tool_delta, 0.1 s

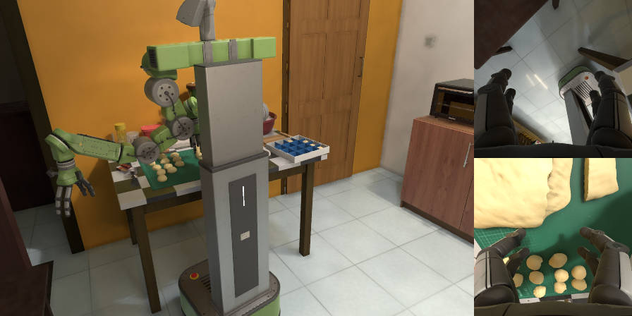R -263 664 1763, 1 100 0, 29 0 -96, 84, tips 19 -50 147, 18 50 147, -18 50 147, -18 -50 147. L -644 617 1091, 0 100 0, 21 0 98, 126, tips 18 74 147, 18 -74 147, -18 -74 147, -18 74 147. Base. Camera 754, -2 39 92, 100 4 0

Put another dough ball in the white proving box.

R437508514500499484501t500500500i500500500m500500500r500500500 L500500500500500500500
